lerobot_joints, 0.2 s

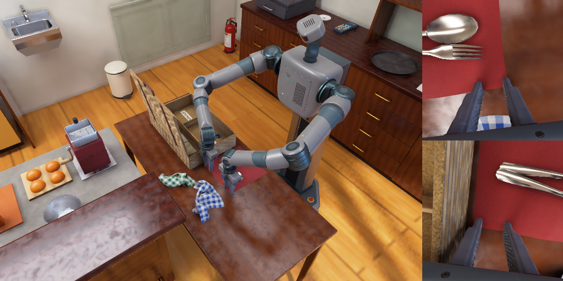R joints 73 25 -93 88 74 -80 66, 624 -101 13, 0 0 -100, 0 100 0, 36. L joints 89 20 -119 88 -91 61 -111, 626 96 14, 0 0 -100, 0 100 0, 35. Torso joints 790. Base. Camera 1254 864 1403, -39 -58 -71, -82 57 -1
{"right_j1.pos": 72.7, "right_j2.pos": 24.5, "right_j3.pos": -92.9, "right_j4.pos": 88.5, "right_j5.pos": 74.0, "right_j6.pos": -79.8, "right_j7.pos": 65.6, "right_grip.pos": 28, "left_j1.pos": 88.6, "left_j2.pos": 19.8, "left_j3.pos": -118.6, "left_j4.pos": 87.9, "left_j5.pos": -90.7, "left_j6.pos": 60.9, "left_j7.pos": -111.0, "left_grip.pos": 27, "t1.pos": 790.1, "forward.pos": 0.0, "left.pos": 0.0, "turn_left.pos": 0.0}

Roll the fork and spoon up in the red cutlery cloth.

{"right_j1.pos": 72.4, "right_j2.pos": 24.3, "right_j3.pos": -93.0, "right_j4.pos": 88.0, "right_j5.pos": 73.8, "right_j6.pos": -79.6, "right_j7.pos": 65.3, "right_grip.pos": 28, "left_j1.pos": 88.2, "left_j2.pos": 19.7, "left_j3.pos": -118.7, "left_j4.pos": 87.4, "left_j5.pos": -90.8, "left_j6.pos": 60.7, "left_j7.pos": -111.2, "left_grip.pos": 27, "t1.pos": 790.0, "forward.pos": 0.0, "left.pos": 0.1, "turn_left.pos": 0.0}
